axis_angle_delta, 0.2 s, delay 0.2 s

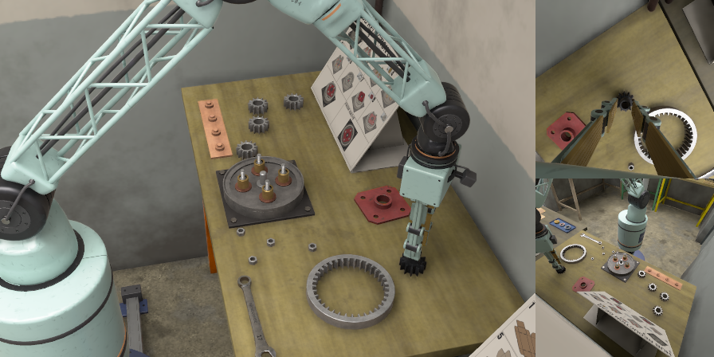R -107 -798 879, 0 1 -100, -77 64 0, 37. Camera -1043 -289 1938, 74 -15 -65, -21 -98 -1

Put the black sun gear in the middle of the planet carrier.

position: -0.1 0.0 -2.3; rotation: -0.96 0.12 -0.26 0.1; gripper: 3.7
